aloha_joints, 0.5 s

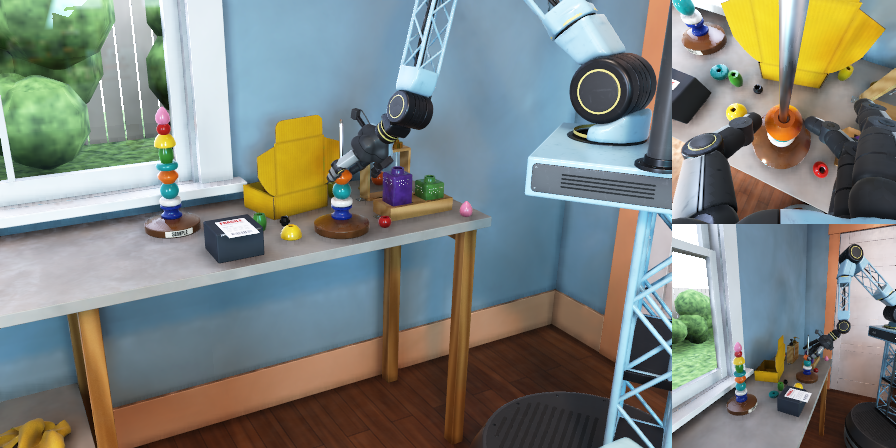R joints 17 40 27 136 34 -48 66, 690 0 164, 71 -18 -68, -25 -97 0, 58, tips 0 -42 176, 30 99 175, 0 39 178, -30 104 173. Torso joints 566. Camera -100 1554 666, 44 -83 -35, -89 -46 -1
[0.303, 0.694, 0.466, 2.373, 0.593, -0.840, 1.144, 0.38, 0.000, -0.042, 0.176, 0.030, 0.099, 0.175, 0.000, 0.039, 0.178, -0.030, 0.104, 0.173, 0.566]

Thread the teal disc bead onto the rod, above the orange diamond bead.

[0.426, 0.471, 0.524, 2.352, 0.491, -0.571, 1.136, 0.48, 0.000, -0.049, 0.176, 0.030, 0.123, 0.159, 0.000, 0.046, 0.178, -0.030, 0.123, 0.158, 0.566]
